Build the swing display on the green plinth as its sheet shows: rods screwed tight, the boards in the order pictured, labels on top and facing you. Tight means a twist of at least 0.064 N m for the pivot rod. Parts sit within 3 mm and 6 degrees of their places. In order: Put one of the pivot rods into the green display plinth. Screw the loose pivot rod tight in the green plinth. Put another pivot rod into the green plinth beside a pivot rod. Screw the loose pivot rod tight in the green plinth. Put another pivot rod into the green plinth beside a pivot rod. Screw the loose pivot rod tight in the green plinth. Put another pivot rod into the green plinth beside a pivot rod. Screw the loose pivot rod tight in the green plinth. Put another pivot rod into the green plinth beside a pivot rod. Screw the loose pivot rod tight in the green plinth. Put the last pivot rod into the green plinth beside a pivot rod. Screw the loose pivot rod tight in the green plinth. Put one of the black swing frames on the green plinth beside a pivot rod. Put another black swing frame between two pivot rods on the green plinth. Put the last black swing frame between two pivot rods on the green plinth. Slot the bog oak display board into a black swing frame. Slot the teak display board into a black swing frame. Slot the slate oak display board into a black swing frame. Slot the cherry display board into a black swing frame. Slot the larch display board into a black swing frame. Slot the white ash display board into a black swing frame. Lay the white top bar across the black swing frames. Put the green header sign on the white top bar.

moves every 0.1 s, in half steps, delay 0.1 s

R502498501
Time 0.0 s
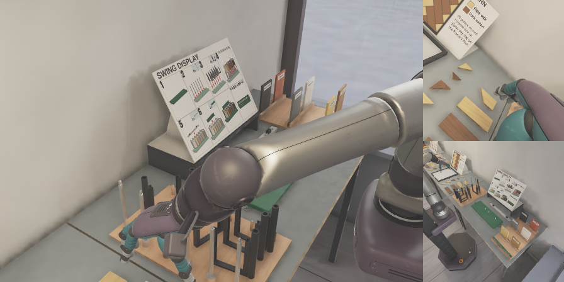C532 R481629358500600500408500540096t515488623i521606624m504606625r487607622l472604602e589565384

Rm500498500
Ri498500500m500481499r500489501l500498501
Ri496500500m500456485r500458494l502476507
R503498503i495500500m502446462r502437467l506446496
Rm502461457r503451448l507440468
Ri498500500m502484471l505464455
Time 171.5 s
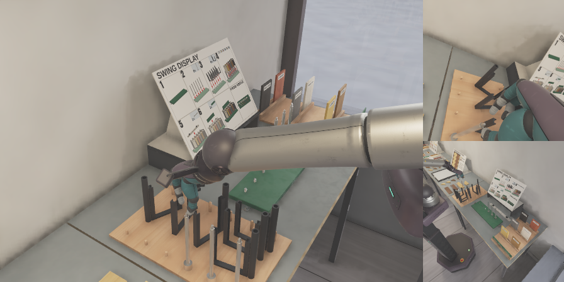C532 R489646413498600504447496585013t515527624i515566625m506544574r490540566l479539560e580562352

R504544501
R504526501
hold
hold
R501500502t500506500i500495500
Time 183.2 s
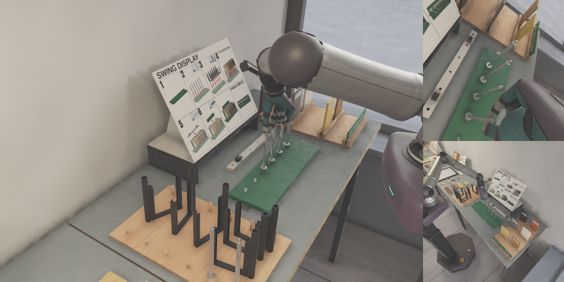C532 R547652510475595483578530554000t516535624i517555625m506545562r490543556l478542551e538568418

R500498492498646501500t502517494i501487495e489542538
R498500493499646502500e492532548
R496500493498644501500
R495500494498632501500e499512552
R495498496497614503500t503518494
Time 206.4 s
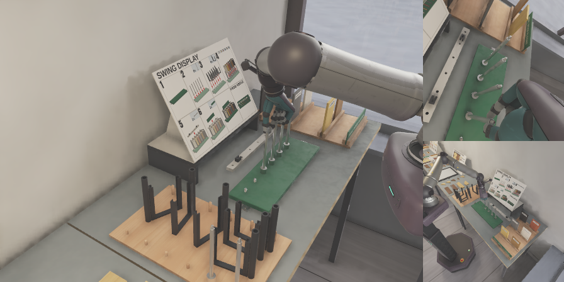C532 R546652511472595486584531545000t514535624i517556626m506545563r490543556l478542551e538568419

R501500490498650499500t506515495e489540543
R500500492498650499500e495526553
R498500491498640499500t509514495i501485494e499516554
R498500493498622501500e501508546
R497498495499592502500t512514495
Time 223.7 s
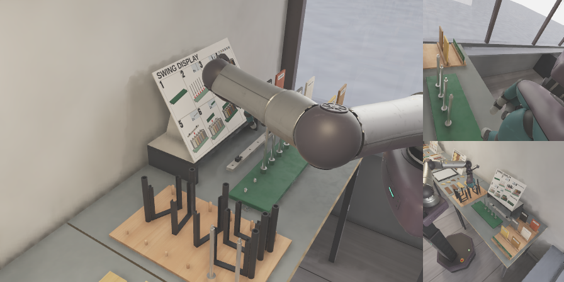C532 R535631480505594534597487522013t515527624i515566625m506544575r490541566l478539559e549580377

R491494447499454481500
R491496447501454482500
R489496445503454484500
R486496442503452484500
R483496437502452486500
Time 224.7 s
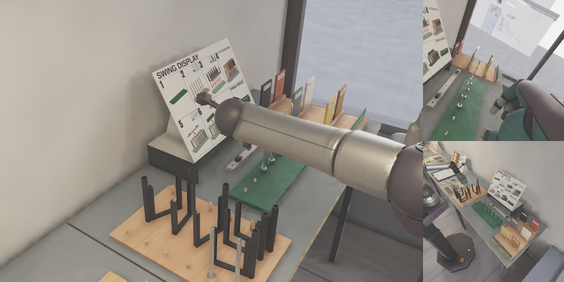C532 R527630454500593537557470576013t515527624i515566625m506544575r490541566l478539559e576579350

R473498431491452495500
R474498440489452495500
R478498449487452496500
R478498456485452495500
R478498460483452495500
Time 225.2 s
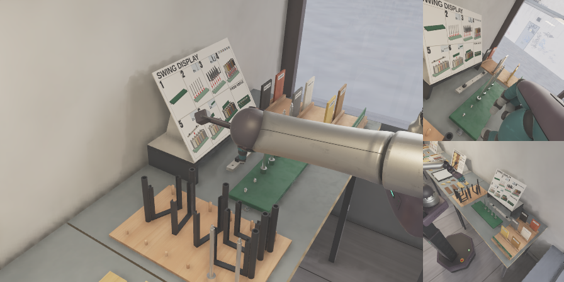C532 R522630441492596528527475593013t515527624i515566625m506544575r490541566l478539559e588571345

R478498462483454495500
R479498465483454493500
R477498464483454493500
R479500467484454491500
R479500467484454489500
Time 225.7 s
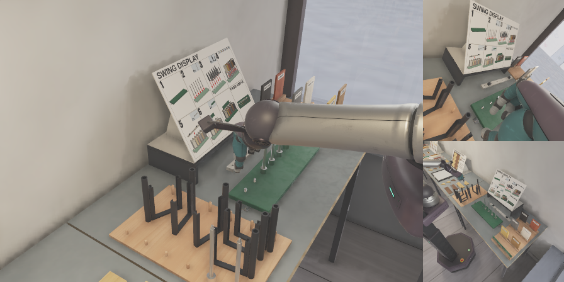C532 R516630433491599513494486599013t515527624i515566625m506544575r490541566l478539559e593556348

R479500467486452490500
R481500467489452488500
R481500467493452489500
R483500466497452491500
R481502459498454491500
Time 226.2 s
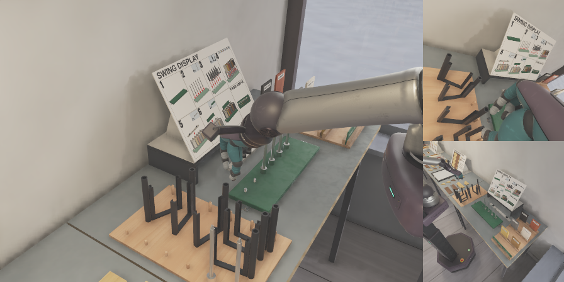C532 R512630425496600504460495592013t515527624i515566625m506544575r490541566l478539559e595542355

R474508434500468494500
R463516406
R461534392500494500500
R465548402
R478554435e493558467
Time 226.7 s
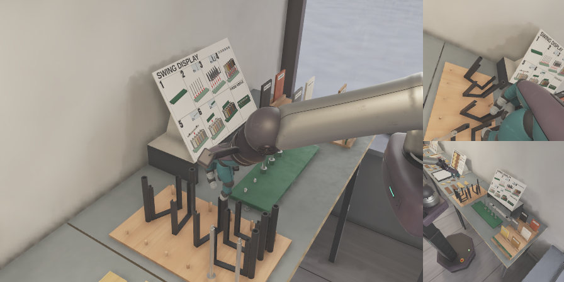C532 R505635408498600504447496585013t515527624i515566625m506544575r490541566l478539559e596546352

R489548467e490544478
R498530491
hold
hold
hold
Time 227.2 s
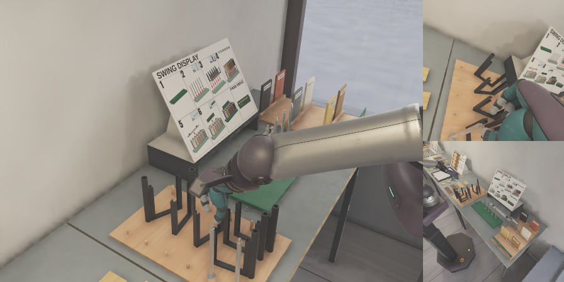C532 R503641403498600504447496585013t515527624i515566625m506544575r490541566l478539559e595552350

hold
R501512502
R503528503
R503550503
R503562503
R503558503
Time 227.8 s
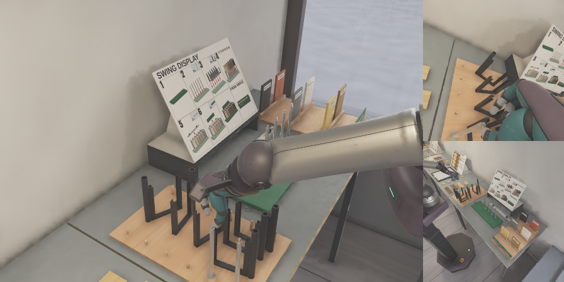C532 R503646404498600504447496585013t515527624i515566625m506544575r490541566l478539559e593555349

R503546503
R503526503
R504512501
hold
Rt500505500i500496500
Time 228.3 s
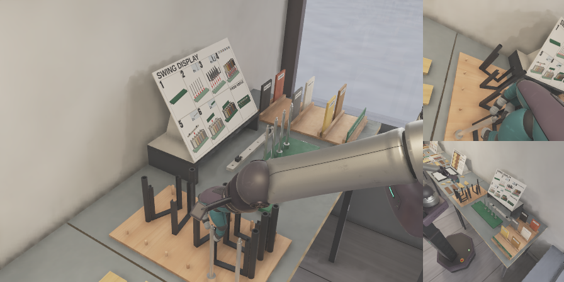C532 R503654404498600504447496585013t515527624i515566625m506544575r490541566l478539559e591559348

hold
Rt500505500i500496500
Rt500504500i501496500
Rt500504500i501496500
Rt500504500i501496500
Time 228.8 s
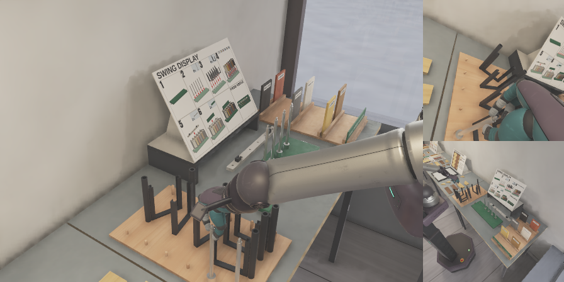C532 R503654404498600504447496585004t515534624i516561625m506544575r490541566l478539559e591559348

Rt500504500i500496500
Rt500504500i500496500
Rt500503499i500497499m500500499
Rt501508497i501492497m500500497r500500498l501501499
Rt501513495i502487495r500500497l501501497
Rt501514495m500500497r500500497
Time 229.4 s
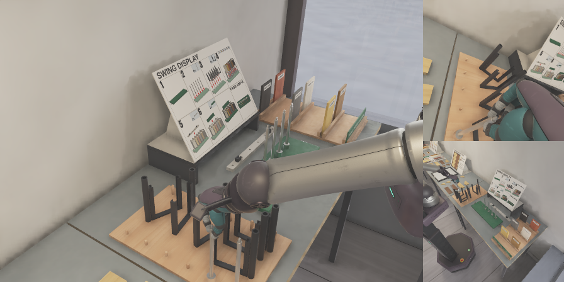C532 R503654404498600504447496585000t515537624i516557625m506544573r490541565l479539558e591559348

Rt501514495i502487495m500500497r500500497l501500498
Rm500500497r500500497l501500498
Rm500500497r500500497l500500498
Rm500500497r500500497l500500498
hold
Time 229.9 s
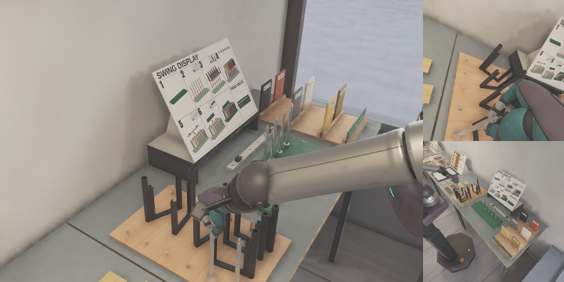C532 R503654404498600504447496585000t515537624i516557625m506544568r490540560l479540554e591559348

Rm500500497r500501497l500501498
hold
R501492502m500500497l500501498
R502480501r500501498
R501454502
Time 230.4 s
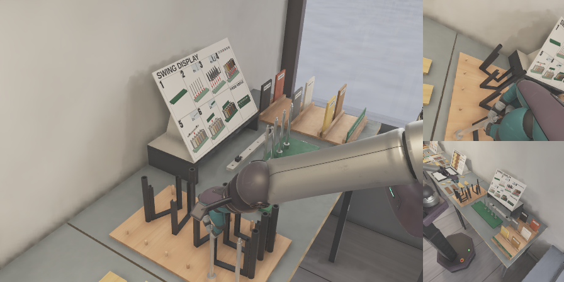C532 R503653404498600504447496585000t515538624i516557625m507544564r490542557l478541551e591558348

R504424501m500501499r499501499l500501499
R506396508
R508376515
R511370533
R518374551e535428536
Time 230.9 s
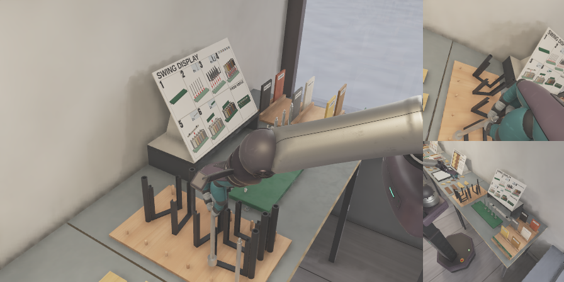C532 R504633405498600503447496585000t515538624i516557625m507545563r490542556l478542551e597546352

R528390575500498500500e529430542
R535410592500496500500
R535434594498488499500
R527454583498476499500
R517468570497462497500
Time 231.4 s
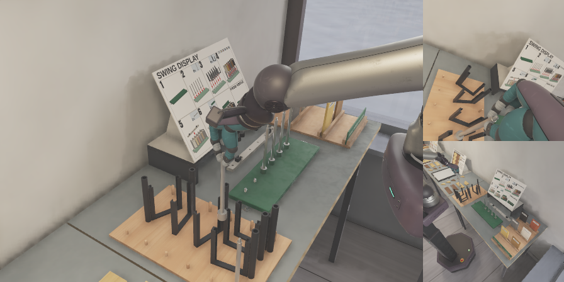C532 R510616422498600502442497582000t515538624i516557625m507545563r490542556l478542551e602531363

R510474564493456496500
R506476564492454493500
R503476568490454493500
R502476570490452493500
R502476571490452493500
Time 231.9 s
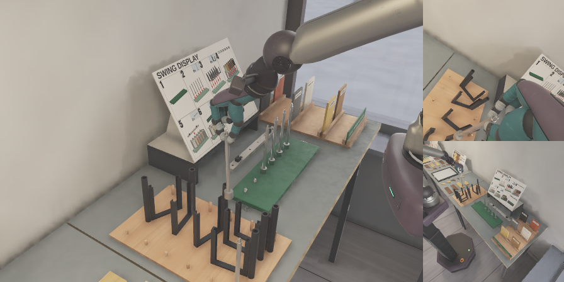C532 R511611435503600496420505559000t515538624i516557625m507545563r490542556l478542551e602513391

R505478575492452493500
R509482576494454492500
R515490582495452494500
R525498591497452497500
R533506593499452502500
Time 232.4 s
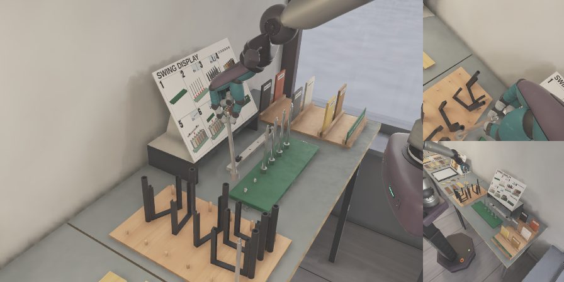C532 R513609450510599494405512529000t515538624i516557625m507545563r490542556l478542551e601507414

R538512589501452504500
R542518577502452509500
R544524569503452511500
R546528562502452513500
R547532558502452513500e472510544
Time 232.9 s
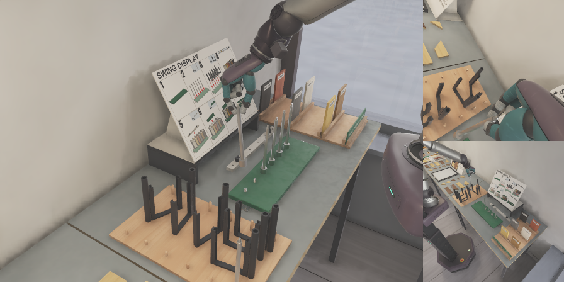C532 R521613466507600498400507496000t515538624i516557625m507545563r490542556l478542551e599508426

R547532554500452515500
R545534551500452515500
R541530552498452514500
R537528551499452510500
R534534562498460508500
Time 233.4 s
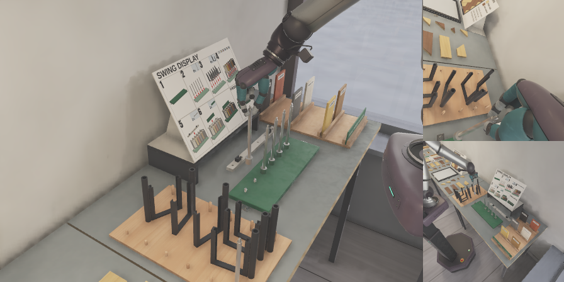C532 R529620477498600498407497463000t515538624i516557625m507545563r490542556l478542551e592511436

R536544582499472504500
R540562597
R539580599500494500500
R534596583e445564586
R525604557e450566577
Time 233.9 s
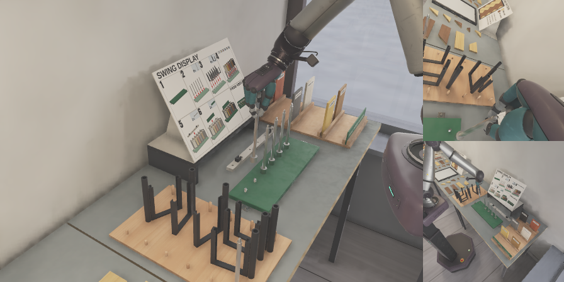C532 R536633494497600497413496452000t515538624i516557625m507545563r490542556l478542551e581521453

R516596532e459558561
R507576512e471544541
R505548504
hold
R502508499
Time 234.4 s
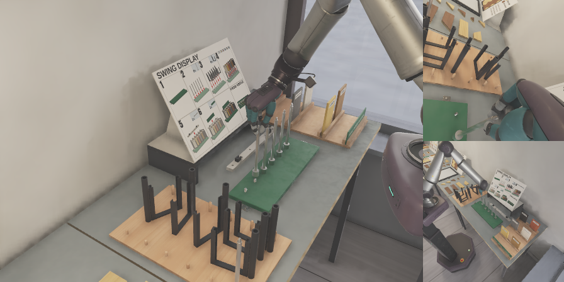C532 R537647499497600497413496452000t515538624i516557625m507545563r490542556l478542551e575530462

hold
hold
hold
hold
hold
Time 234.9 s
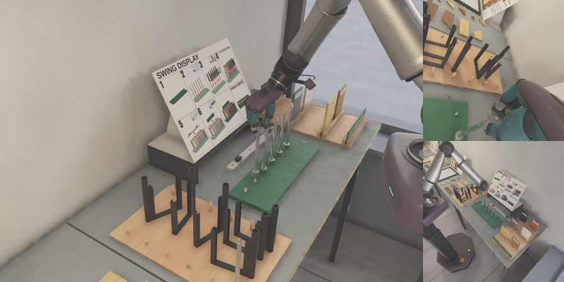C532 R537648498497600498413496452000t515538624i516557625m507545563r490542556l478542551e575530462

hold
R501498498
hold
hold
R502502494
R502508492
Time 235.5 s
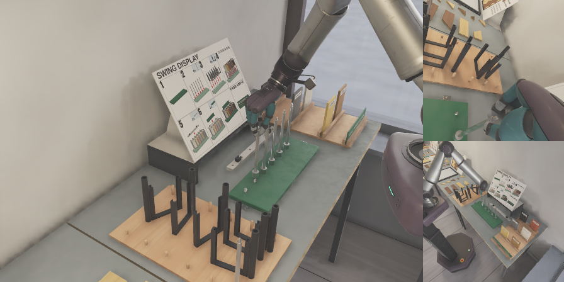C532 R537648498497600498413496452000t515538624i516557625m507545563r490542556l478542551e575530462

hold
hold
R501500498
hold
hold
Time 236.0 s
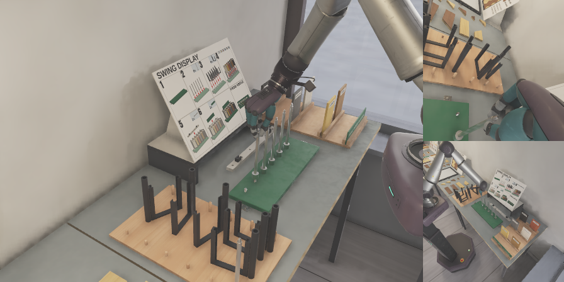C532 R537649498497600498413496452000t515538624i516557625m507545563r490542556l478542551e575530462

R502502499
R502504499
R502508499t502513496i502486495r500501500
R502510499
R502512499
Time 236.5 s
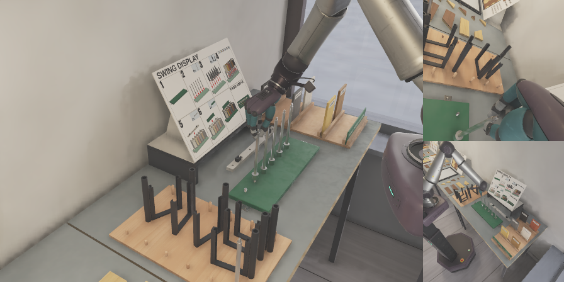C532 R537650497497600498413496452000t515537624i516557625m507545563r490543556l478542551e574531463

R502498499
hold
hold
hold
hold
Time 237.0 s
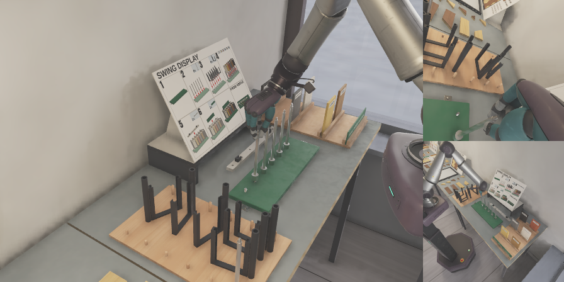C532 R537650497497600498413496452000t515537624i516557625m507545563r490543556l478542551e575531463

hold
R502492499
R502486499
R502488499
R502496499
hold
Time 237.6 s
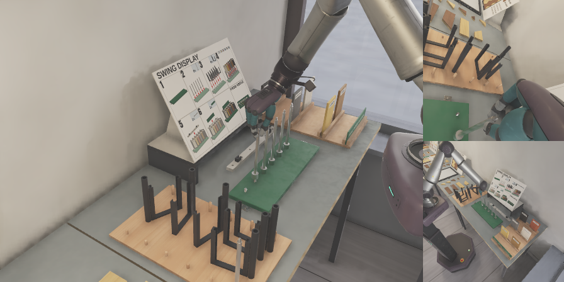C532 R537649497497600498413496452000t515537624i516557625m507545563r490543556l478542551e575530462

R500502500
hold
hold
hold
R504500499
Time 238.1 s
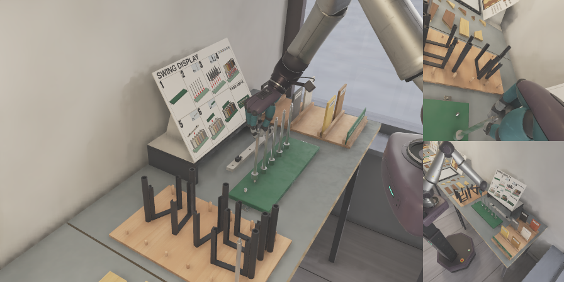C532 R537649497497600498413496452000t515537624i516557625m507545563r490543556l478542551e575530462

hold
hold
hold
hold
R504502501
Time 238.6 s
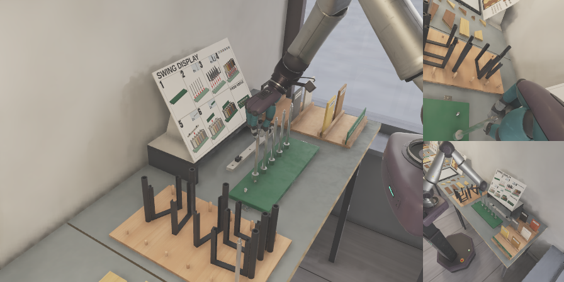C532 R537649498497600498413496452000t515537624i516557625m507545563r490543556l478542551e575530462

R504504501
R504508501
R502510499
R501512498
R501512498
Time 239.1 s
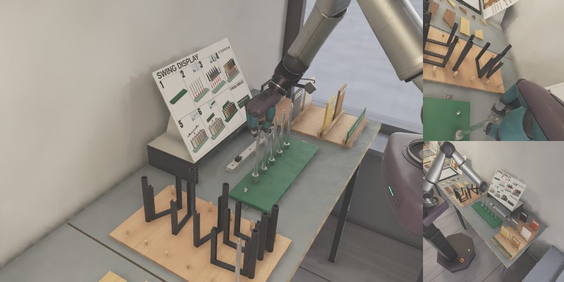C532 R538651498497600498413496452000t515537624i516557625m507545563r490543556l478542551e575531464

hold
hold
hold
R502500499503526497500t503515495
R502500499505554491500
R501500498505590483500e501462440
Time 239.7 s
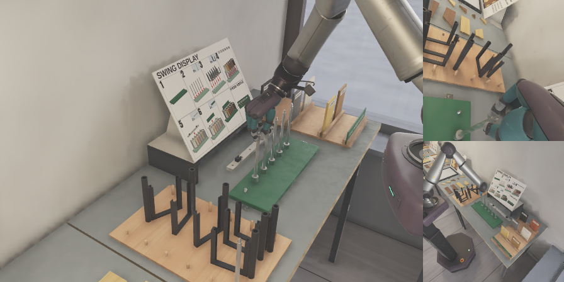C532 R538652498497600498410497457000t515537624i516556625m507545563r490543556l478542551e575530462

R499502498505614476500
R498502499500624473500
R500502500497626474500
R499500502494614479500e472492421
R501500502493602481500
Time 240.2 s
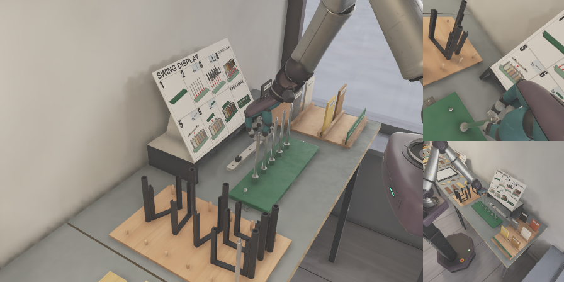C532 R537652498512599494407514534000t515537624i516556625m507545563r490543556l478542551e573524447

R501502502490592484500e437528410
R503502505489588486500
R503502505487592488500
R505502504486598490500t503517494e407588387
R507502504488610492500
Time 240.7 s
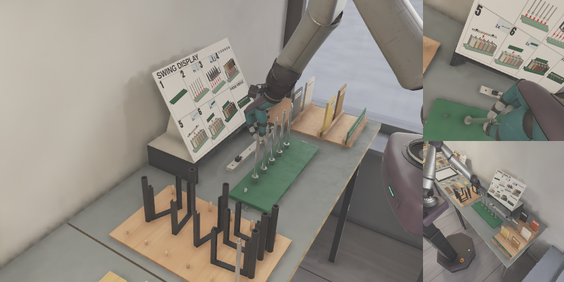C532 R537652498512597477449526582000t515536625i516556625m507545563r490543556l478542551e558532428

R510502503491624495500
R510502501495634496500e426628397
R511502499497640497500e438628413
R511502497499642498500e450624437
R510502495499642498500e461608463
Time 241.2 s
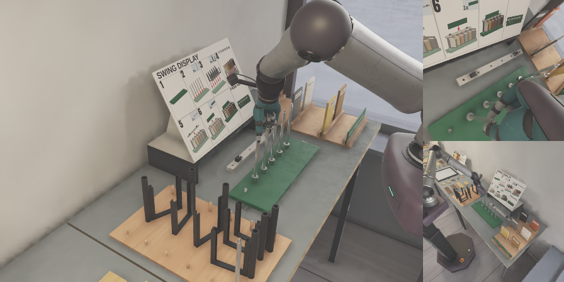C532 R538652499489595471531531590000t514536625i516556625m507545563r490543556l478542551e544556408

R510502495498642499500e468590488
R508502494496642499500e474572511
R507502492496642499500e477558527
R505502491496642499500e482544540
R504502493496642499500e485530550
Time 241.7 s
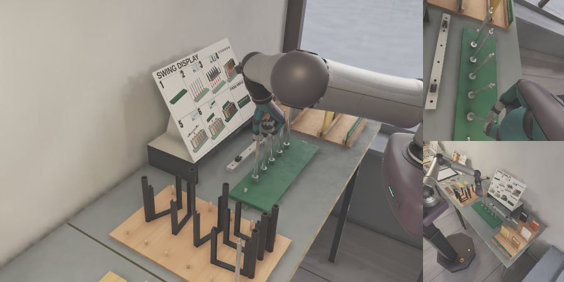C532 R538652498469595494592531523000t514536625i516556625m507545563r490543556l478542551e539571409

R502502492496642501500t505517494e488520555
R502502494496630501500e491514552
R500502494498612501500i502488496
R501502496498578501500
hold
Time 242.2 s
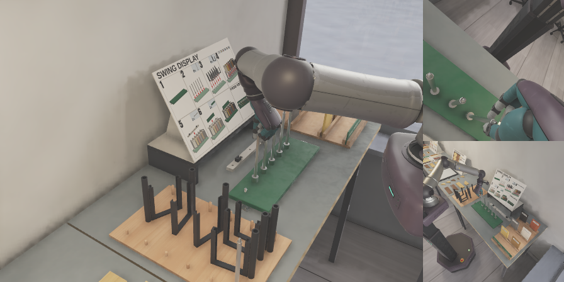C532 R538652498476595520574532441000t514536625i516556625m507545563r490543556l478542551e537573417

hold
hold
hold
R502498501500500500500
hold
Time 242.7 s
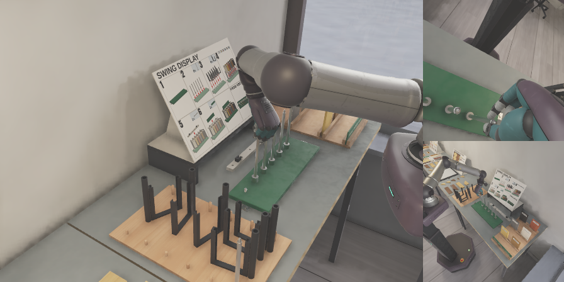C532 R538652497478595523566532432000t514536625i516555625m507545563r490543556l478542551e537573418

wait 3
R504500501t502509497i501494498
R503502503t501500500i500499500
Rt500498500i500502500
Rt500497500i499504500
Rt500491500i499510500m500500502r500499502l500499501
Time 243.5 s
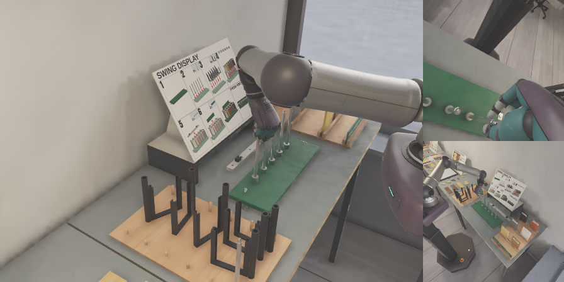C532 R538652498478595523566531432004t514533625i516558625m507545563r490543556l478542551e537573418

Rt501492500i499511500m500501504r500500504l501497503
Rt501496499i500507500m500500505r500499504l500499504
Ri500502500m500498507r500497504l501499503
Ri500499500r500498504l501499505
Rm500499504r500499505
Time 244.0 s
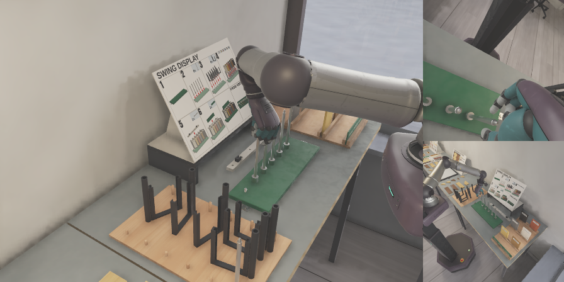C532 R538652498478595523566532432014t515527624i515568625m507543571r490540562l479539556e537573418

R502498501498486499500r500501503l500500504
R502494501500458500500m499500502r500500502
R502492501500422500500e503498470
R503494503500388500500e506490458
R505496506500366500500e508488452
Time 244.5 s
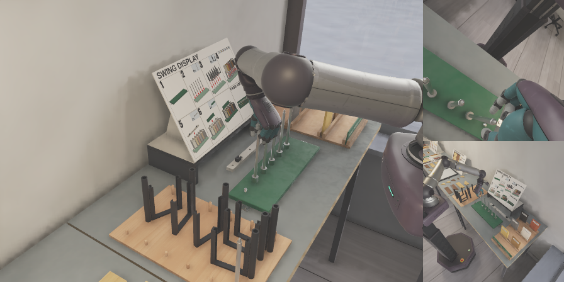C532 R538652498472595514586532459013t515527624i515567625m506543574r490540566l478539560e538572415

R504498507500356500500
R502500507500352500500e515468456
R502500509502352499500
R500500508502350499500e522446475
R498498508502350501500e527428493
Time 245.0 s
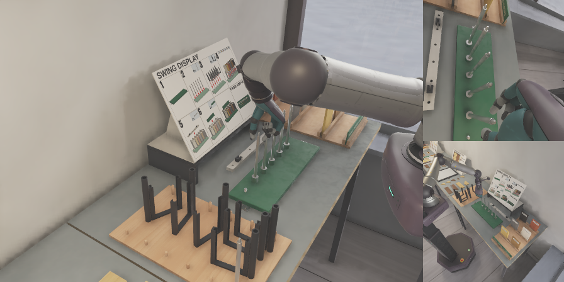C532 R538652498474595483579532553013t515527624i515567625m506543574r490540566l478539560e541565407

R496498505502352501500e533412516
R495498503502354501500
R495498503502356501500
R496500501502358501500e573368605
R496498501502358501500
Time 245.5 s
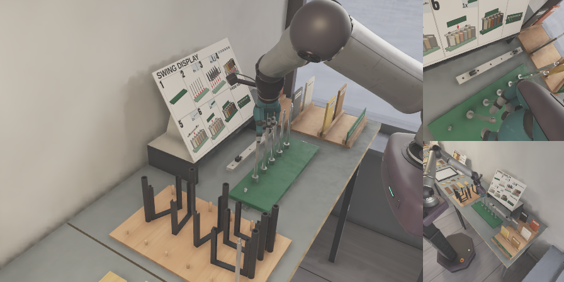C532 R538652498502595468495532595013t515527624i515567625m506543574r490540566l478539560e550543417

R494496500504358501500
R494494498503356503500
R495494496503354503500
R495494494501352502500e572468609
R498496493501350502500
